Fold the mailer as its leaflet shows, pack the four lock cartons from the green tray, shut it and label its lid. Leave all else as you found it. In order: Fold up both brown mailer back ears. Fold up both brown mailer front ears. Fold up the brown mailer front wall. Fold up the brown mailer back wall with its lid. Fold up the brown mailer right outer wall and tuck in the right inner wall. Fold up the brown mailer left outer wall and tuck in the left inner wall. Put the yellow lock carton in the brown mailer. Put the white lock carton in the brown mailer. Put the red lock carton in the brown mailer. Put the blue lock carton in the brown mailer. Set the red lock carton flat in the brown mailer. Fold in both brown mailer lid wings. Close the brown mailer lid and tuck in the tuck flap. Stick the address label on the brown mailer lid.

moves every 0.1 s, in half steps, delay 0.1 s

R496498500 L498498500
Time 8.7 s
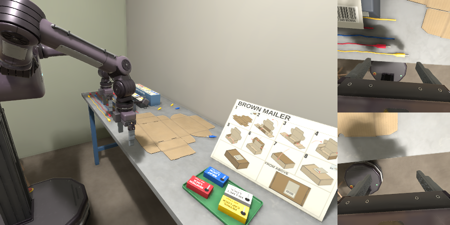C522 R463597413500600500556500417110e410494372 L413604511500600500556500417110e359522558

B502498500
B506491499
B513482497
B519473496
L504502498 B525465495
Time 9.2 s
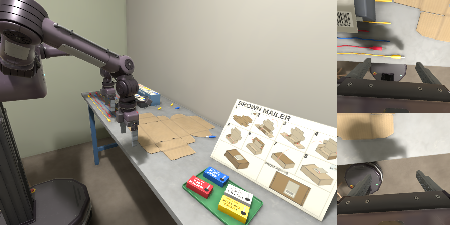C522 R468597411500600500556500417110e414494370 L419603508500600500555500417110e364522556

B529458495
B533453494
B535450493
B536448492
B537447493
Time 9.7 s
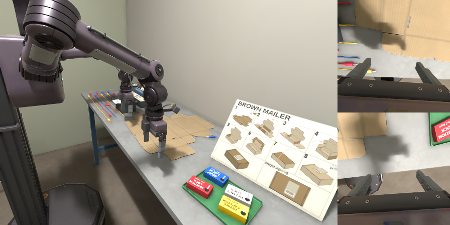C522 R497598395500600500554500416110e439494358 L449604494500600500553500415110e393522545

B537448493
B535450493
B532453493
L494498500 B529459495
B525465495
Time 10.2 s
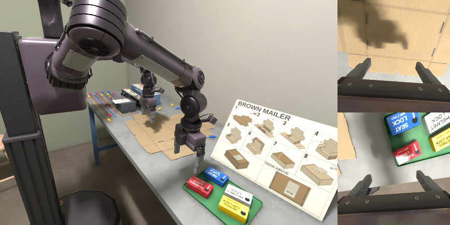C522 R527598378499600500551500414110e468494342 L482604478500600500551500414110e427522530

B519473496
B513481497
B508490499
hold
hold
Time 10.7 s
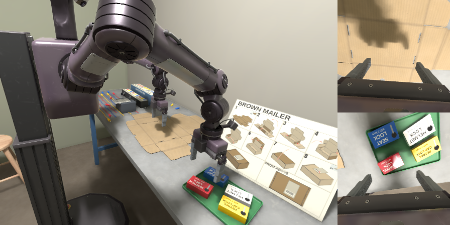C522 R539598371500600500550500414110e482493334 L495604471500600500550500414110e444522523

hold
hold
hold
hold
hold
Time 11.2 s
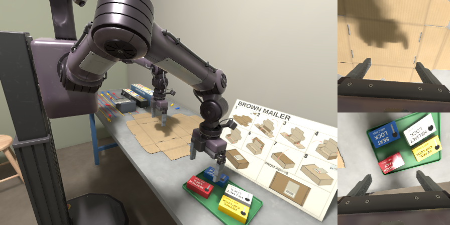C522 R538598371500600500550500414110e482494334 L495604472500600500550500414110e444522523

hold
hold
R496490500e506494504 L498492500e504494496
R498478500e506480504 L498478500e504480496
R498464500e506466504 L498464500e502466496
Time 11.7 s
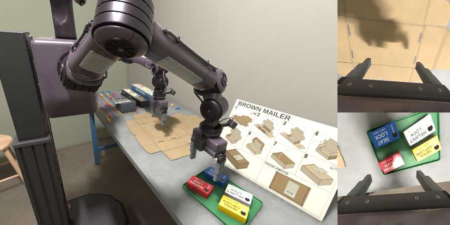C522 R538596371500600500550500414110e482493334 L495602472500600500550500414110e444522523

R496452500e504456504 L496452500e502456496
R496442500e500452504 L496444500e502450496
R496448500e502456504 L496450500e502456496
R496456500e504460504 L498456500e502460496
R496460500e506462504 L498460500e502462496
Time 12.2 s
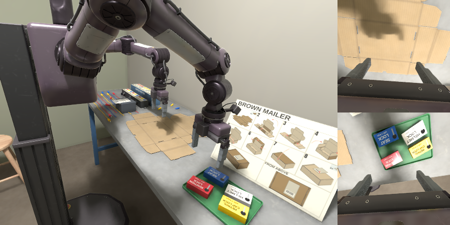C522 R538583371500600500550500414110e481481334 L494589472500600500550500414110e444510523

R498458498e504460504 L498458500e502460496
R496458498e504460504 L496460500e502462496
R496458500e506460504 L496460502e502462496
R496464500e508462506 L496464502e502462496
R496478500e510472505 L498478500e504472496
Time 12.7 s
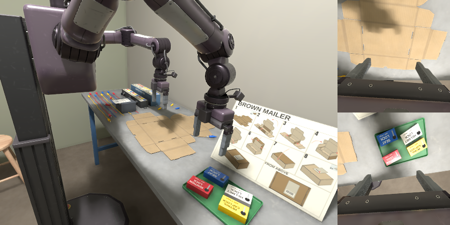C522 R538572371500600500550500414110e481470334 L495578472500600500550500414110e444499523

L498492500
hold
hold
hold
hold
hold
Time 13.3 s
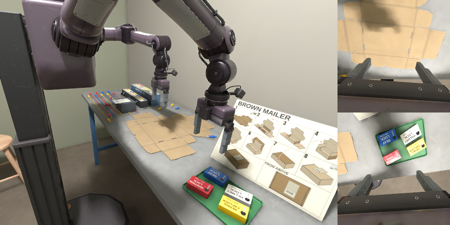C522 R538571371500600500550500414110e482467334 L495577472500600500550500414110e444495523

R496498498500502500500 L496498500
R498500494502504500500
R497502488504508500500
R497504484504510500500
R495508482504512500500
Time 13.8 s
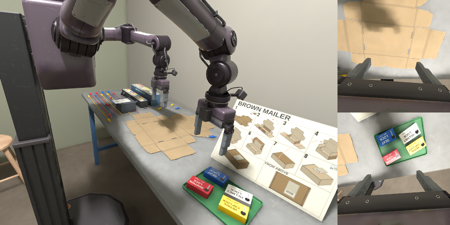C522 R538571370500600502547502412110e481468333 L495577472500600500550500414110e444495523

R493514482506516500500e493532476
R493520482508518500500e490540472
R491526484510518501500e491542474
R487532489510518503500e493548476
R484538497512520505500e495558476
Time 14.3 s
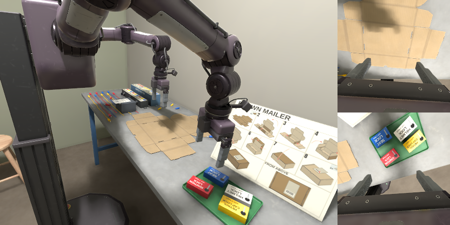C522 R537577365499600510532509406110e478476326 L495577472500600500550500414110e444495523

R482542509514518507500e497560480
R481548521514516507500e503566488
R480552535513514509500e507576490
R481552549513510509500e514580497
R479552561513506509500
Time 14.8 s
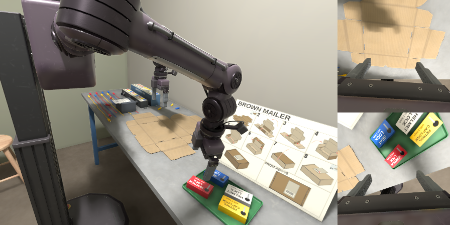C522 R533591370494597523516524404110e477491321 L495577472500600500550500414110e444495523

R480550573511504511500e527578517
R481544585509500512500e534572528
R485536595508494508500e540562538
R483530595506490506500e542552544
R485522595502488506500e549540553
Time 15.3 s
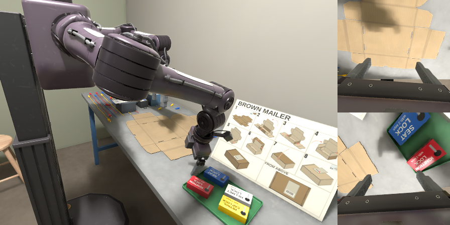C522 R529604393484594532513534407110e484510327 L495577472500600500550500414110e444495523

R489514595498486502500e549534559
R495506588496486498500e550524563
R496502580496484498500e550510565
R502494572494482494500e548496566
R505490564489482491500e546490570
